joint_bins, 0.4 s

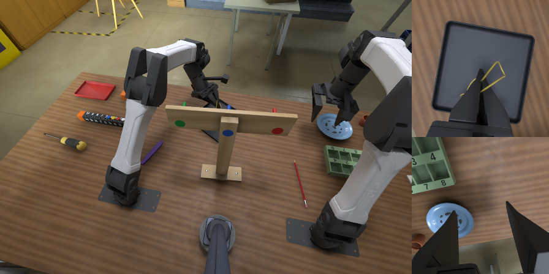R joints -1 27 70 84 87 -1, 399 -297 127, -2 5 -100, 0 100 5, 75. L joints 15 46 63 76 58 71, 445 69 71, -20 -49 -85, -85 51 -10, 0. Camera -90 14 634, 56 11 -82, 20 -98 0

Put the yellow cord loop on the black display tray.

128 128 128 128 128 128 255 132 144 123 127 141 124 0
